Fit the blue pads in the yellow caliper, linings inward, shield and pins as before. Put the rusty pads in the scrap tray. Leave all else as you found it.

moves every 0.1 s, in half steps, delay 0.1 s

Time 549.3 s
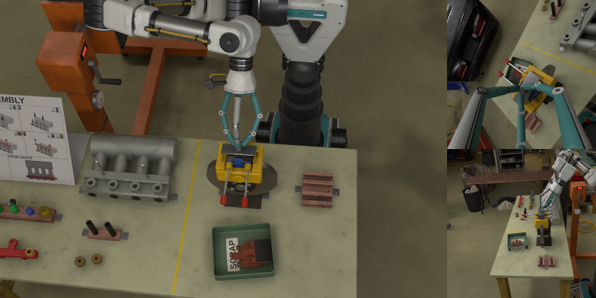C558 R484812445491583445513556582011t500491698i511505699m488506699e406747509

R502500495507502497500
R500504491514502496500
R500512489516502497500
R499522494513502499500
R501526497510500502500
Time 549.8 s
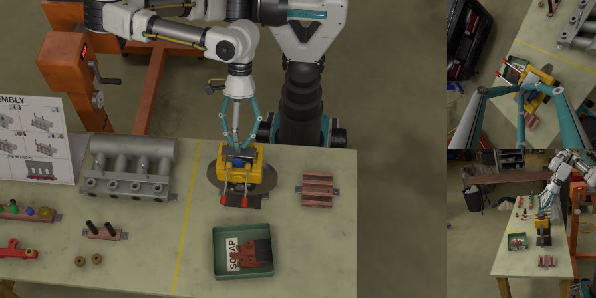C558 R484814444492587451515550585011t500491698i511506699m488506699e406748508

R502528499510500502500
R503518497514500502500
R504510494517500503500
R505504496519500503500
R506502495516500502500
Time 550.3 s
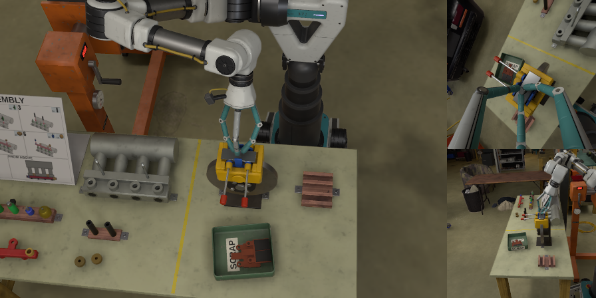C558 R483819443490591460514541590011t500491698i511506699m488506699e408749504

R510500498
R510500498
R505500502500500496500
R501502502499500492500t500504499m517495494
R497504499498500490500
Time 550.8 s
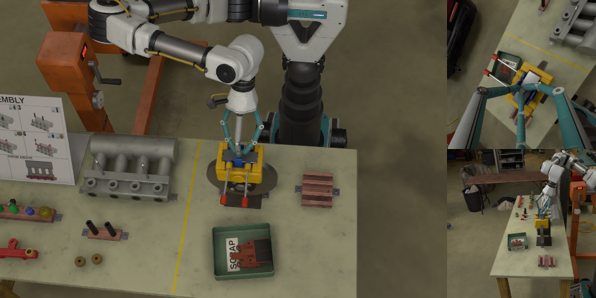C558 R484820443491593465515536592010t500491698i511506699m488506699e410749501

R497502497496502495500m517496494e483510521
R499502503488500499500t500504498e488502523
R501504508481500502500
R504508514476500504500
R505512515476500504500
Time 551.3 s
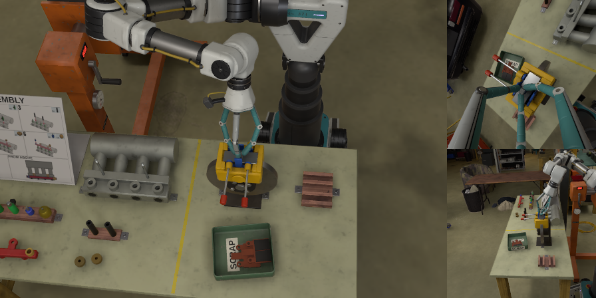C558 R484821443494590458516543589011t500491698i511506699m488506699e407751505

R504510514482500504500
Ri484495494
hold
R503504501500500500500
hold
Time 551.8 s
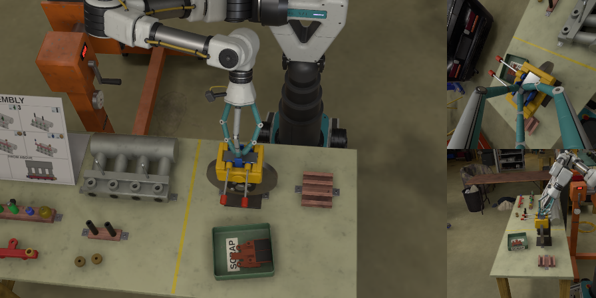C558 R484821444492585449515552584011t500488698i511504698m488504698e406751506

hold
R501500502
R500498500
R498498501
R496498502503498501500
R499500503503496501500
R501500502503492503500m517499495
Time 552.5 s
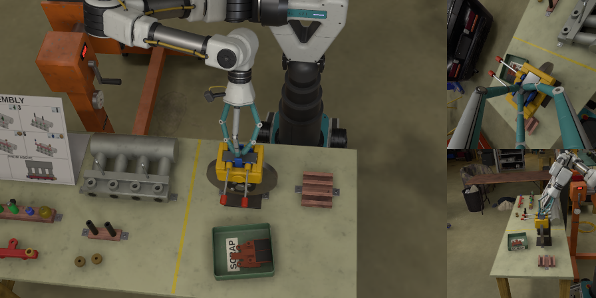C558 R483821444493586449515551585011t500489698i510504699m488504699e405751507

R501500502503492503500i484495495
R503500501504492505500
R504504500503496507500
R506506499504500509500i484494494
R506506499
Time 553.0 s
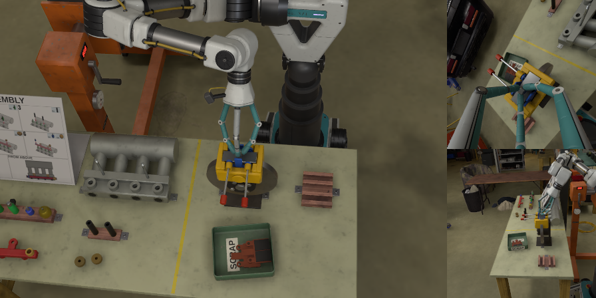C558 R484821444493587451509550586011t500489698i511505699m488504698e405751507

Rt500505499m517499495
R504504498
Ri484495494
hold
Rm517500495
R503502501498500501500
R503496503495500502500
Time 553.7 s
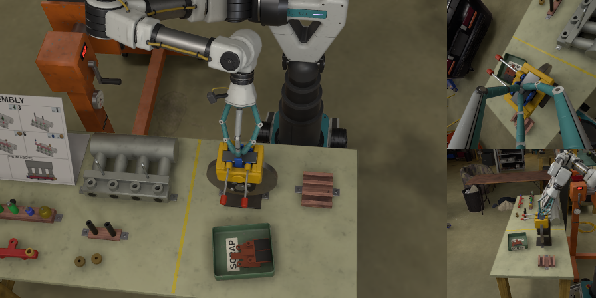C558 R484821444490587452509549587010t500490698i511504699m489504698e407750504

R505494506
R506494508497500503500
R506496508502498504500
R506498504506498504500
R504502498511500504500
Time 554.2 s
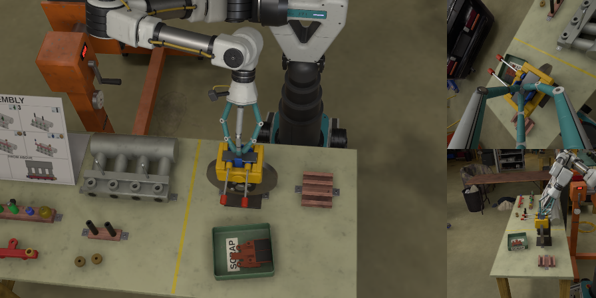C558 R484821445489586450508551586010t500490698i511505699m489505698e408749504

R504502494514500502500
R504502494516500502500
R503502492513500501500
R502502495511500500500
hold
